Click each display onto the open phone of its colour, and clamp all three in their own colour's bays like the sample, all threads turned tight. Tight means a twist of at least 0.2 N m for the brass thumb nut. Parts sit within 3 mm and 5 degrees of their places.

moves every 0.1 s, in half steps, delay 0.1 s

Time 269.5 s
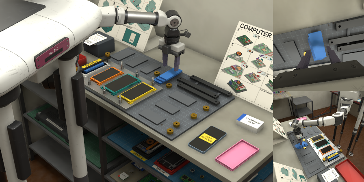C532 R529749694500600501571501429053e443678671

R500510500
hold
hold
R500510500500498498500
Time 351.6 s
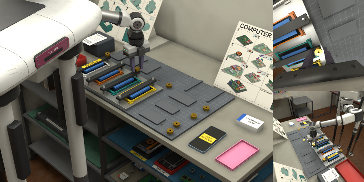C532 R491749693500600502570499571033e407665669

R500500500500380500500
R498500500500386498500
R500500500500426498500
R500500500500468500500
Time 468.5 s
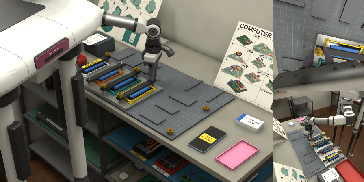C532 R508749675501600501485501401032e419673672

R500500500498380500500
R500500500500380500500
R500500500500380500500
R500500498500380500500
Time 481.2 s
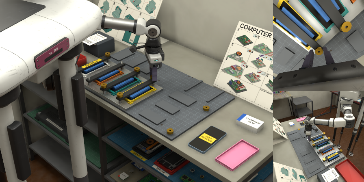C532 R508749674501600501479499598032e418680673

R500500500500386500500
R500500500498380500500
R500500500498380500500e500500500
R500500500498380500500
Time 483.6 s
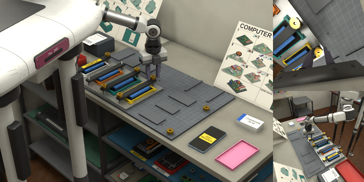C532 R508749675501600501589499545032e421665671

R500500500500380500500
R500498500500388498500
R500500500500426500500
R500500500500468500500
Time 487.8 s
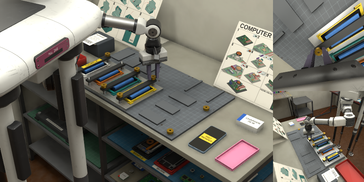C532 R508749675501600501413501451023e419676673

hold
hold
R500500500500498500510
R500500500500498500509
hold
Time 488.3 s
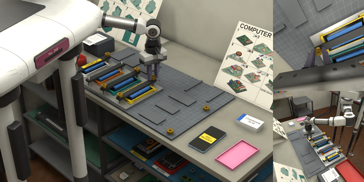C532 R508749675501600501414501449023e419676673

hold
hold
hold
R500488500
R502474499500498500500
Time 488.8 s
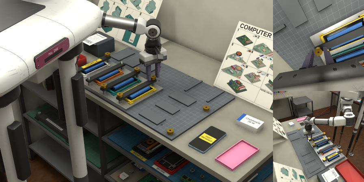C532 R508749675501600501414501449032e419676673

R511466490500494500503
R523468479500488500500
R541478464500476500500
R556490453500466500500
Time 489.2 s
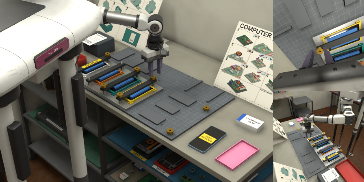C532 R512742671501600501419501441035e423673672

R564498445500462500500
R567500444500462500500
R567500444500460500500
R565500443500460500500
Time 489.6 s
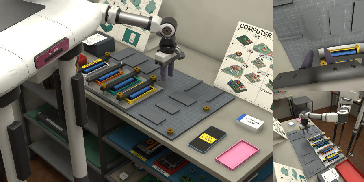C532 R526742660500600501438501422035e437672671

R565498443500460500500
R565498441500462500500
R567500444500462500500
R567502444500462498500
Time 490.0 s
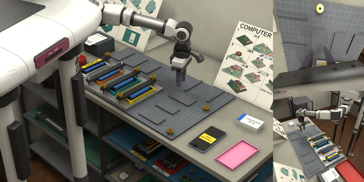C532 R537742649500600501458501409035e448671668

R567500444500460498500
R565500441500460498500
R565500443498460500500
R562506447498462500500
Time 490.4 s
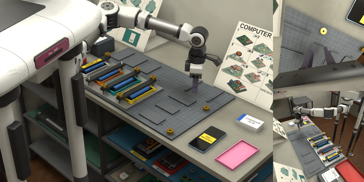C532 R551742638501600501485501401035e463671663

R549522458500466500500
R536536469500472498500
R520544484500478498500
R508542494500486500500
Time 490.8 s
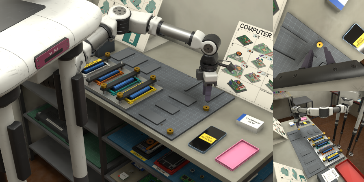C532 R560747630501600500508500400035e474673657

R500532500500492500500
R500520500500496500500
R500510500
R500504500500498500500
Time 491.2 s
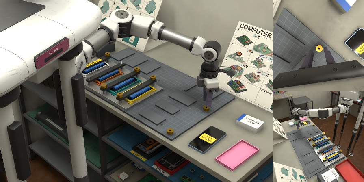C532 R560753629500600500513500401035e476677656

hold
hold
hold
R499510498500502500500
R497520495500504498500
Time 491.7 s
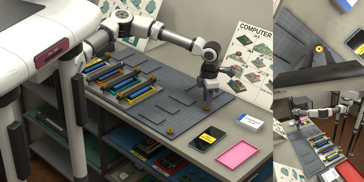C532 R560753630501600500514500401035e476677656

R497524497
R498520500500502500500
R500516500
R500512498
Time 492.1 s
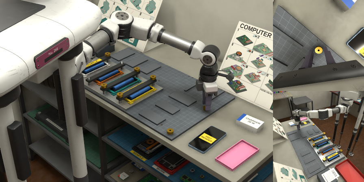C532 R560757629501600500512500401035e476679656

R500506500
hold
R500502500500500500493
hold
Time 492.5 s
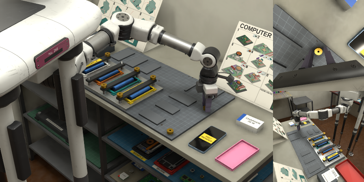C532 R560759629501600500512500401035e476680656

R500500500
hold
hold
R500500500500500500493
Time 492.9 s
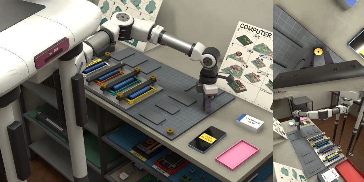C532 R560759629501600500512500401028e476680656

hold
R500500500500500500493
hold
R500500500500500500493
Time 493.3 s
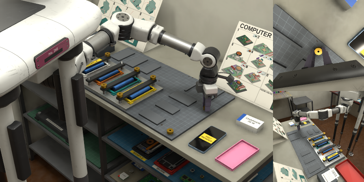C532 R560759629501600500512500401023e476680656

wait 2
R500488500
R500470500
R500446500
R497428503500498500500
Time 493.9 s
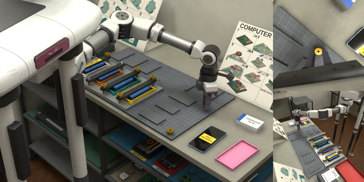C532 R560755629501600500512500401023e476678656

R481422520500492500500
R462430538500486500500
R439456560500478500500
R426482571500474500500
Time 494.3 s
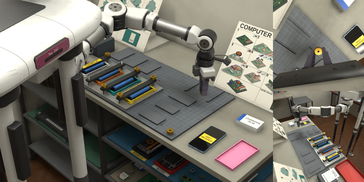C532 R555741634501600501519500402023e470670658

R418500578500472502500
R418502578498470501500
R418502579500470500500
R420500580500470500500
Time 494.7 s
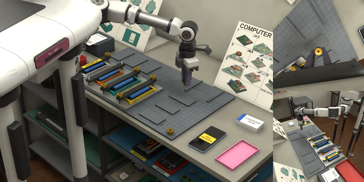C532 R539740649501600500538500408023e453667666

R420500580500472500500
R420500578500470502500
R418500578500470502500
R418500578500470500500
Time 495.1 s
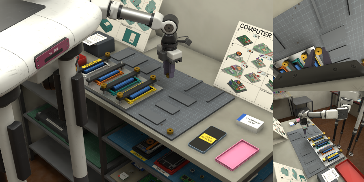C532 R522740665501600501556500417023e435665670

R420500580500472500500
R420500580500472500500
R420500578500472500500
R420500578500470500500
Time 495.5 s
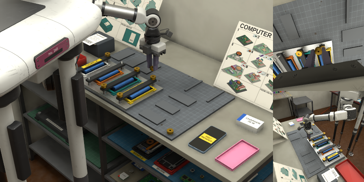C532 R506740681501600500572499430023e419664670

R420500578500470500500
R420500578500470502500
R423500575501472502500
R428502570502474500500
